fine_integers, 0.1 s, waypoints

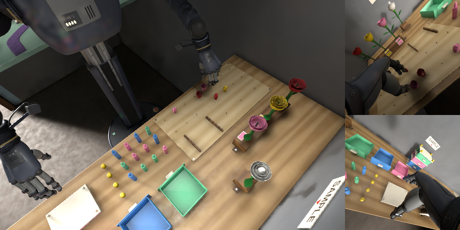R 430 -310 214, 0 0 -100, 100 0 0, 96, tips 15 -12 123, 21 106 124, 4 106 125, -13 107 122, -28 104 102. L 337 359 85, 1 0 -100, -100 5 -1, 37, tips 15 -21 125, 24 -73 126, 6 -73 125, -10 -40 66, -22 -39 60. Base. Camera 772 -32 742, -48 21 -85, 54 84 -10
42986,-31002,21386,-22213,-22213,0,9600,1495,-1204,12306,2111,10565,12424,395,10633,12532,-1254,10668,12163,-2815,10436,10223,33669,35935,8544,-21629,22707,-118,3674,1476,-2109,12482,2359,-7272,12561,577,-7294,12537,-987,-4024,6606,-2151,-3871,5999,0,0,0

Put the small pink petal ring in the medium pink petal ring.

43034,-30944,21369,-22214,-22215,4,9600,1492,-1200,12307,2112,10562,12425,393,10631,12533,-1256,10666,12164,-2816,10434,10224,32287,35574,7386,-21512,22870,-30,3773,1479,-2093,12484,2355,-7179,12555,574,-7299,12533,-992,-4035,6538,-2128,-3863,5995,-1,3,-2
